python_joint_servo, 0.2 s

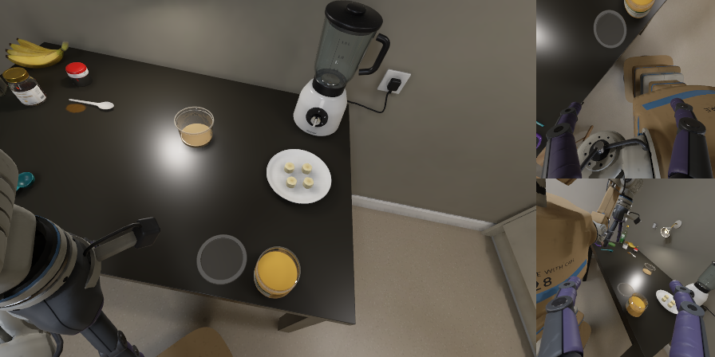R joints 74 40 -19 119 -66 39 160, 307 -82 321, -20 96 -19, 91 25 33, 126, tips 0 -74 146, 0 74 147. L joints 15 142 63 134 -54 79 -75, 166 235 273, 1 -1 -100, -1 -100 1, 126, tips 0 75 146, 0 -74 147. Torso joints 300. Camera 256 106 636, 41 40 -82, 81 -58 12
right.servo_j([1.287, 0.703, -0.329, 2.076, -1.149, 0.679, 2.801])
right.gripper.move(0.126)
right.move_thumb(0.000, -0.074, 0.146)
right.move_index(0.000, 0.074, 0.147)
left.servo_j([0.259, 2.470, 1.098, 2.345, -0.943, 1.374, -1.317])
left.gripper.move(0.126)
left.move_thumb(0.000, 0.075, 0.146)
left.move_index(0.000, -0.074, 0.147)
torso.move(0.300)

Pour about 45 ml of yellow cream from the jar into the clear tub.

right.servo_j([1.288, 0.702, -0.330, 2.075, -1.149, 0.679, 2.800])
left.servo_j([0.227, 2.466, 1.043, 2.364, -0.951, 1.253, -1.426])
